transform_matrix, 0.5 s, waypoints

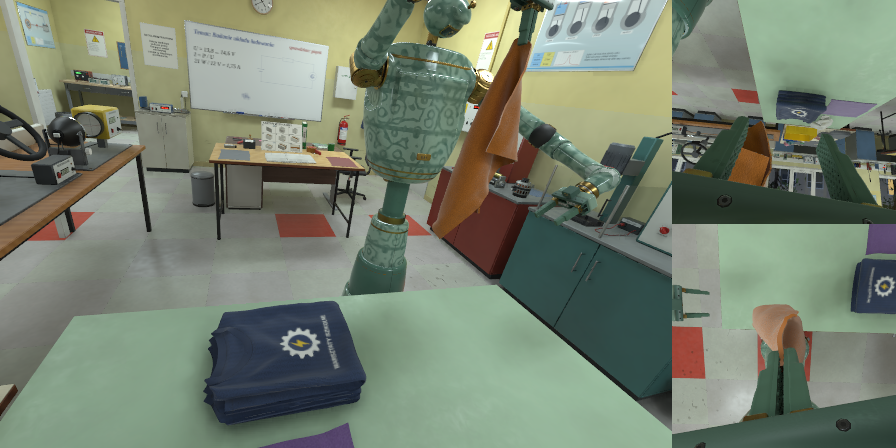R 421 20 1622, 18 1 -98, 26 -97 4, 3. L 466 301 1164, -1 -77 -64, 99 -8 9, 66. Base. Camera 1136 -639 1459, -86 29 -41, 26 96 13
right matrix: 0.950 0.256 0.181 0.421 0.259 -0.966 0.007 0.020 0.177 0.040 -0.983 1.622; gripper: 0.003
left matrix: 0.118 0.993 -0.007 0.466 0.637 -0.081 -0.767 0.301 -0.762 0.086 -0.642 1.164; gripper: 0.066
base: 0.000 0.000 0.000

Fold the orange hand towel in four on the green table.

right matrix: 0.895 0.411 0.176 0.420 0.416 -0.909 0.007 0.024 0.163 0.067 -0.984 1.622; gripper: 0.000
